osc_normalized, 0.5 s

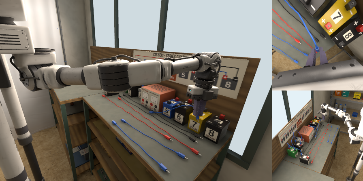R 759 -422 142, -2 -3 -100, 87 -49 0, 14. Base. Camera 236 -636 410, 59 74 -33, 79 -61 4

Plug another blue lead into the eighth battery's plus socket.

[0.224, -0.126, 0.091, 0.279, -0.225, -0.455, 0.99, 0.000, 0.000, 0.000]
